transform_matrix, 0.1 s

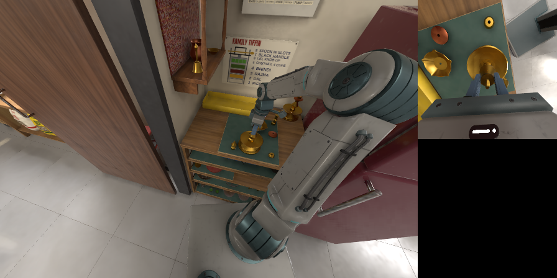R 496 -110 146, 0 0 -100, -88 48 0, 29. Base. Camera 1 147 672, 65 -2 -76, -4 -100 0
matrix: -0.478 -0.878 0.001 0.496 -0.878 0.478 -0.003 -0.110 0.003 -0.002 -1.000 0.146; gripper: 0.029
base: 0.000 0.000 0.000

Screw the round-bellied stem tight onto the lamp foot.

matrix: -0.486 -0.874 0.001 0.497 -0.874 0.486 -0.004 -0.110 0.003 -0.003 -1.000 0.146; gripper: 0.043
